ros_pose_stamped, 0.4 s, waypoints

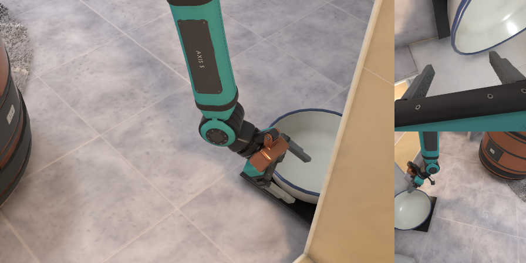R 717 617 146, 64 46 -62, -37 89 27, 97. Camera 1133 -64 1096, -51 46 -72, 67 74 1
pose: {position: {x: 0.7169, y: 0.6174, z: 0.1464}, orientation: {x: -0.121, y: 0.891, z: 0.204, w: 0.387}}
gripper: {position: 0.0966}

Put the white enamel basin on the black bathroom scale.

pose: {position: {x: 0.6868, y: 0.5926, z: 0.2019}, orientation: {x: -0.122, y: 0.891, z: 0.203, w: 0.387}}
gripper: {position: 0.1098}
